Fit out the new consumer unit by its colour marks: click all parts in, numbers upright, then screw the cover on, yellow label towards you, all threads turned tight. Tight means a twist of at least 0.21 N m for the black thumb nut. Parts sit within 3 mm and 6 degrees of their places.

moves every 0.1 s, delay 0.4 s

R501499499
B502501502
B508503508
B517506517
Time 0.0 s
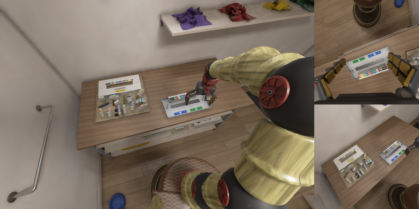C557 R566665357500600500400500508132e554534272

R499499501 B525509525
B531512532
B535514537
B539516540
B540516541
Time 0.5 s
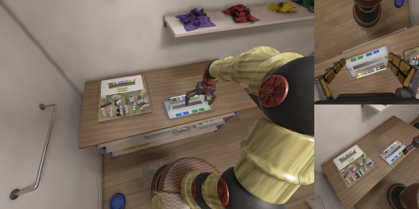C556 R566665358500600500400500508132e554534273

B539516540
B535514537
B531512531
B524509525
B516507517
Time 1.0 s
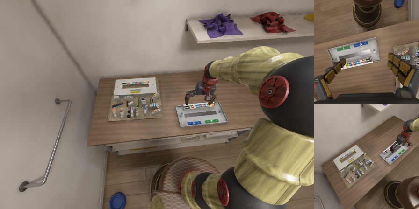C557 R566665357500600500400500508132e555534270

B508503508
hold
hold
hold
hold
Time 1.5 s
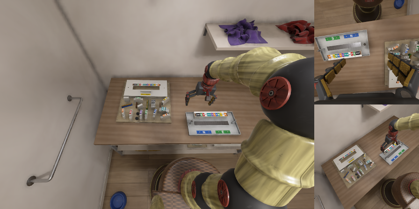C557 R566665356501600500400501508132e554533270

hold
hold
hold
hold
R495498501500500500460
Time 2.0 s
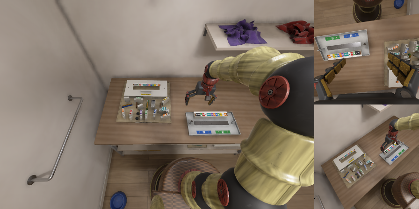C557 R566665357500600500400500508132e554534272

R487499504500500500460
R474499509500499500460
R462499512
R450498516
R443498519501499501460
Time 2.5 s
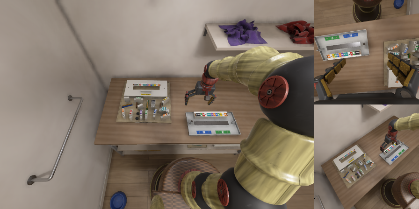C557 R563665358500600500400500508132e553534273

R440498520500499501460
R440498520500499501460
R441499520501499501460
R441503520501499502460
R441514519501499502460
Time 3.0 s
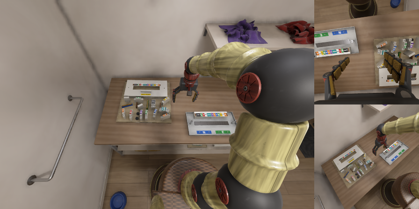C557 R538665367501600500400501507104e545536280

R441526520500499502460
R440538520500499501460
R440545521501499501460
R440549520501499501466
R440548520501499502500
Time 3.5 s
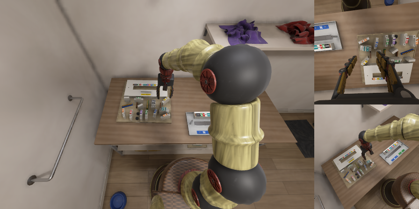C557 R507671377501600499400501505058e533544293

R441547520501499502500
R443547520
R449547518501499501500
R458544514
R472532509
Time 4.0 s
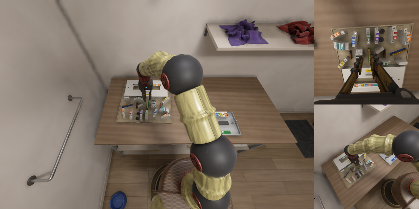C557 R476696387501600499400501503015e514564311

R486520505502500502500
R496508502
R500501500
hold
hold
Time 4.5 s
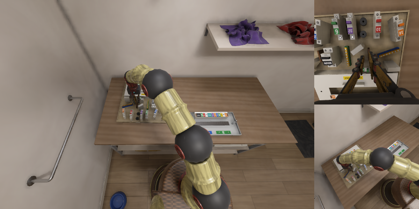C557 R458715393501600499400501502015e503581319

hold
hold
R502497499
R502496498
hold
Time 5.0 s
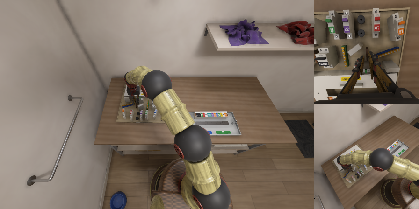C557 R457717394500600500400500502015e501583320

hold
R501498499
hold
R501500499
R499504499
R498510498
R499516498
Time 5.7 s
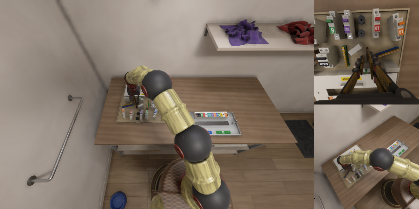C557 R457716394500600500400500502015e501583320

R500518499
R501515499
R501509499
hold
hold
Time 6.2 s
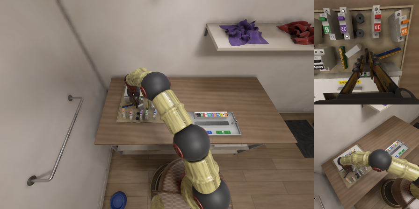C557 R456722394500600500400500502015e500586321

hold
hold
R501499499500500500485
hold
R501498499
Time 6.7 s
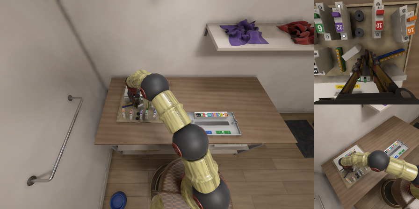C557 R456726394500600500400500502015e499589323

hold
hold
hold
hold
hold
hold
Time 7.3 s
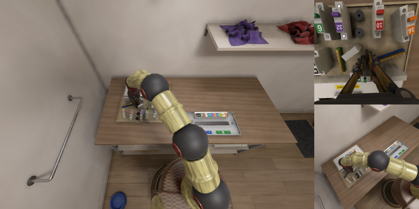C557 R456726394500600500400500502008e499589323

hold
hold
hold
R501489499
R501478499
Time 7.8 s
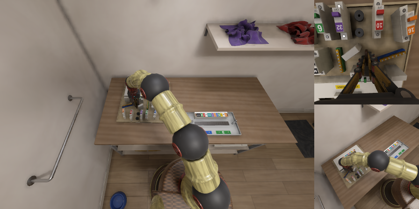C557 R456726394500600500400500502007e499589323

R501462499
R504454496
R512452494
R524459491
R539474486
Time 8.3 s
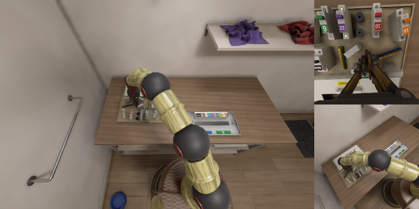C557 R457719394500600500400500502007e501584320

R551488483
R560497479
R563498478499499499500
R564498477
R564499477
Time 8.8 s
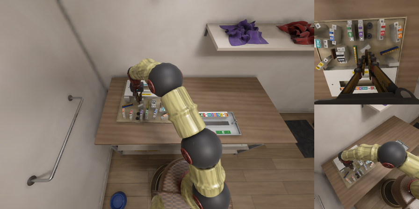C557 R468702390500600501400500502007e508571315

R564499477
R564499477500499499500
R564498478
R564499478
R564498478
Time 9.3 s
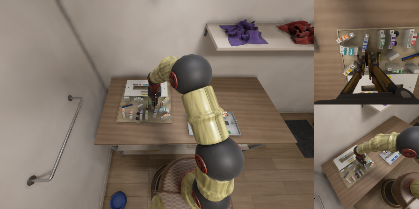C557 R499702379499600500400499501007e524559308

R564499477
R564499478500499499500
R564499478
R565499478
R564499478
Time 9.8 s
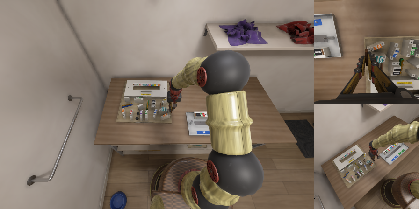C557 R532702368499600500400499501007e540552301

R561503479
R555509481
R543522485499499499500e524512515
R530532490e521519523
R516531496e514520523
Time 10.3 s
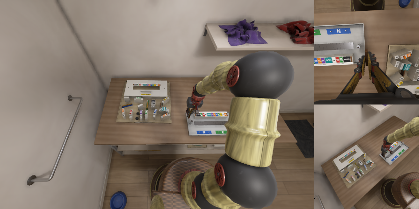C557 R567703357499600500400499500007e557548295

R506523498e507516517
R501510499501500499500e502509510
Re501504505
hold
hold
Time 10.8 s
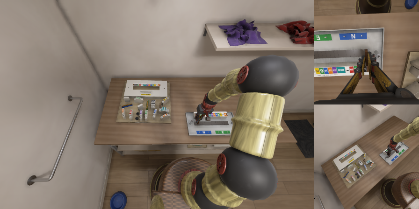C557 R580715352499600499400499499007e565554300

hold
hold
R499499500
hold
R499499499
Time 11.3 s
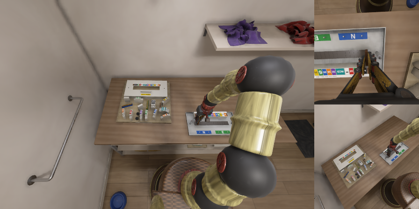C557 R580717352500600500400500499007e566556302

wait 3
R499499499
R498501498
R498508498
R499514498
R500515499
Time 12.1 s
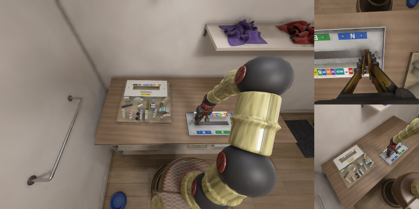C557 R580717352500600500400500499007e566556302

R501513500
R501512499
R500512499
R500512499
R500516499
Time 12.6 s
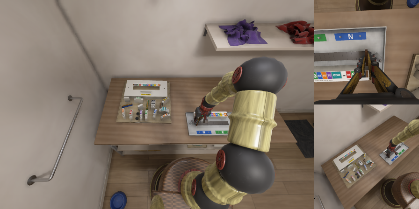C557 R579723352500600500400500499007e566559306

R500516499500500500500
R500515499
R500506499
R500497499
R500494499
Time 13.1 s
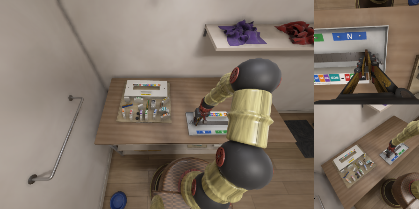C556 R580726354500600500400500499007e568562310

hold
hold
R500494499500500500510
R500494499500500500507
hold
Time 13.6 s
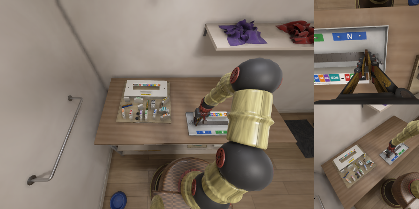C557 R579725351500600500400500499007e566561307

hold
hold
hold
hold
hold
hold
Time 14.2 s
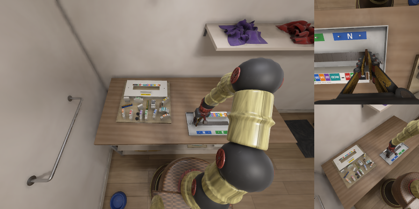C557 R579724351501600500400501499012e566560306

hold
hold
hold
hold
hold
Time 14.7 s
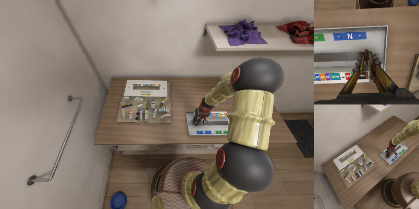C557 R579724352500600500400500499014e566560306

hold
R500493498
R500486498
R501476499
R500471499
R500473499
R500482498
R500491499
hold
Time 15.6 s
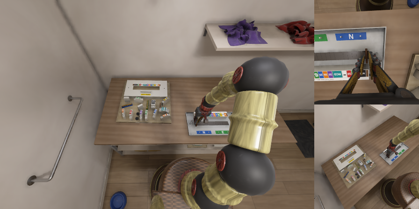C557 R579718351500600500400500499014e565555301

hold
hold
R496491503500498500540
R490485508500496500540
R480484517501493500540
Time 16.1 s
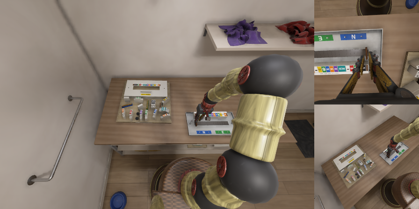C557 R579712352500600500400500499014e564552298

R470490524500490500540
R461495532500486500538
R455498537500484501500
R453498539500483501500
R453498539500483501500
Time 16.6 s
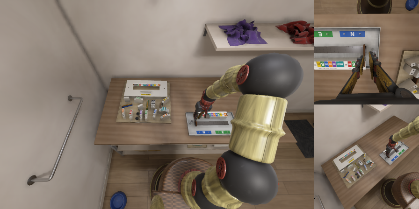C557 R573707357501600500400501492022e559551299

R453498539501483501500
R453498539501483501500
R453499539501483501500
R455500539501484501500
R459501535501485501500
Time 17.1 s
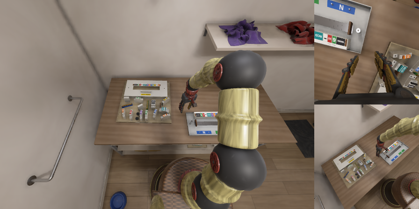C557 R553707374501600499406501467056e551555307

R466501529500487501500
R476501519500491501500
R486500512501495501500
R494499504
hold
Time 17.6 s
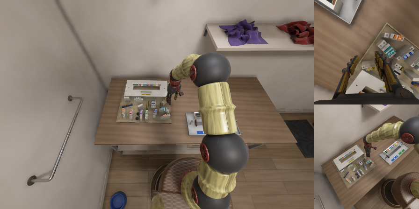C557 R527707395501600500421500439056e537566319

hold
hold
hold
R501498499
R502497499
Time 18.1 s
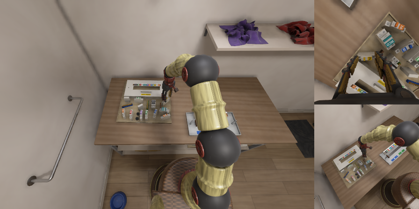C557 R522708400500600500425500434056e535568321

hold
hold
R501498499
hold
hold
R501503499
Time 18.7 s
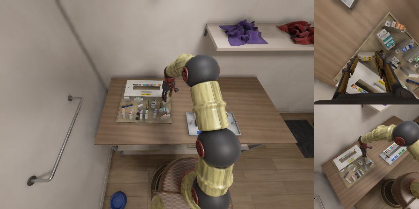C557 R522708400500600500425500434056e535568321

R501508499
R501514499
R501516499
R501515499
R500510499
R500504499
hold
R501498499
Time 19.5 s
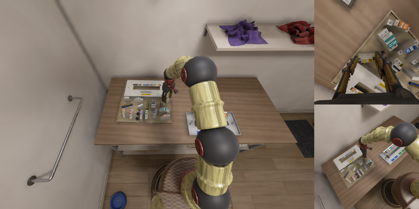C557 R522714400500600500425500434056e535572324

hold
R501499499500499500476
hold
R501498499
hold
hold
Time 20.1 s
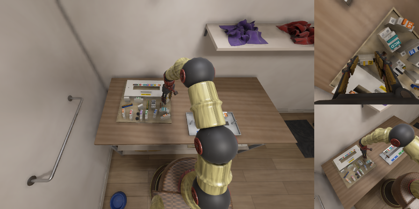C557 R522717400500600500425500434056e535573324

hold
hold
hold
hold
hold
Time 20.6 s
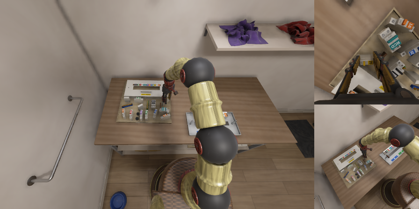C557 R522717400500600500425500433044e535573324

hold
hold
R505489497501503501500
R512478494501507501500
R525464487500515500500
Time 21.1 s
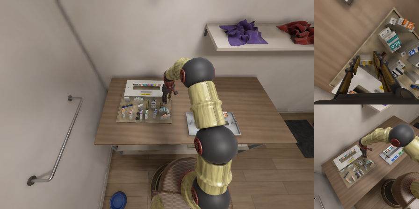C557 R522717400500600500425500433043e535573324

R538458480499523500500
R551466475500531500500
R559481472499536500500
R562494470499538500500
R562498471499538500500
R562499471499539500500
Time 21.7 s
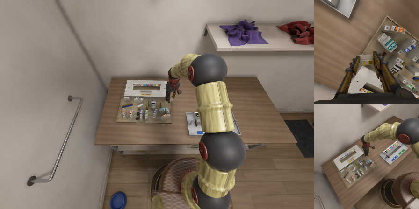C557 R531705396500600501414500449043e541563316

R562498470499539499500
R562498470499539499500
R562498470500538499500
R562499470500538500500
R562499470499539500500
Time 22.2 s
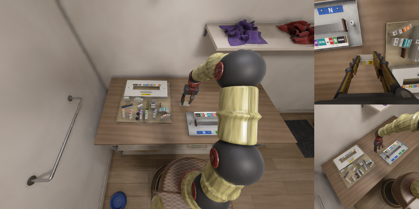C557 R564700380499600500402498520043e558554305

R562499470499539500500
R561499470499538499500
R559498471499537499500
R556499473499535499500
R546505478499529499500
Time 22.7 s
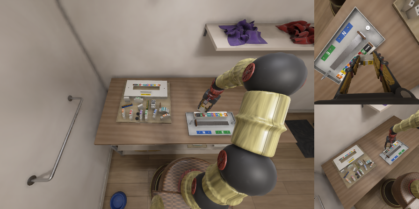C557 R595700366498600501437498578043e573552298

R533512484499521499500
R517516491499512499500
R506515496500505499500
R500509499
hold
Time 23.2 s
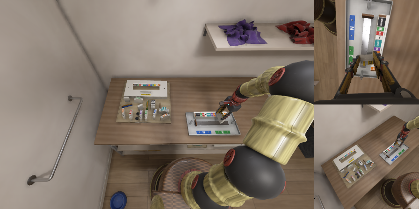C557 R622702353498600501491499600043e585554295

hold
hold
hold
R499499499
R498499499
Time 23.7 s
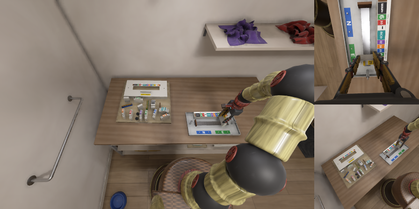C557 R625708352499600500499499600043e587557296

hold
R498498499
hold
hold
R505506500
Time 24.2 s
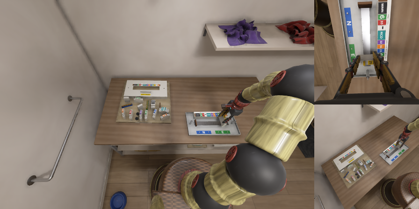C557 R625708352499600500499500600043e587557296

R510514501500500499500
R508517500
R503514500
R499512499
R498512499
R499513499
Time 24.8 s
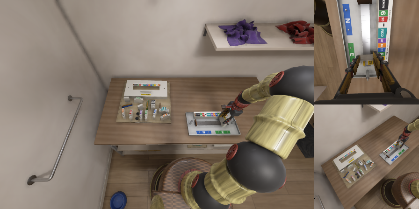C557 R628713352499600500499500600043e590561299

R499517499
R499518499
R499515499499501501500
R499505499
R499495499
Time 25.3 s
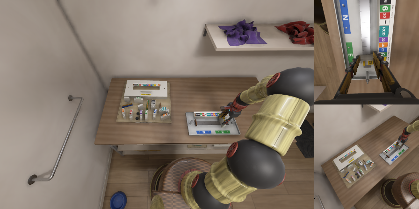C557 R629716354500600501498499600044e592563302

R499492499
hold
hold
R499492499500501500512
hold
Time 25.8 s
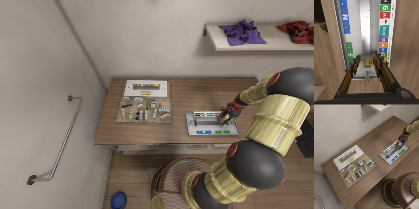C557 R628716352500600500498500600043e590562300

hold
hold
hold
hold
hold
